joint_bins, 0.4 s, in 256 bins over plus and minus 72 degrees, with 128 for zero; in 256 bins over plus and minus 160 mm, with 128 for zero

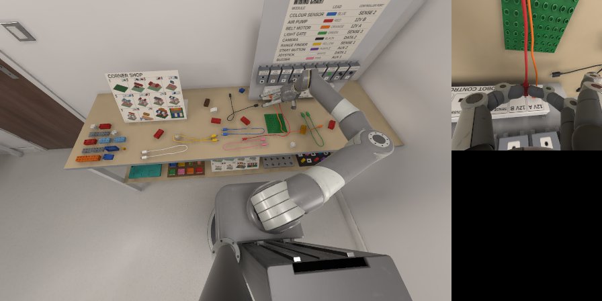R joints 71 88 87 86 -106 71 -98, 732 -251 100, 43 14 -89, -7 99 12, 6, tips 0 -17 157, 30 114 166, 0 12 160, -30 126 156. Torso joints 753. Base. Head -4 62. Camera 5 152 823, 47 -3 -88, -7 -100 0

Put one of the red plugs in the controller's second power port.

117 131 125 109 133 127 117 0 128 128 128 128 128 128 128 128 128 128 128 128 123 128 128 128 128 128
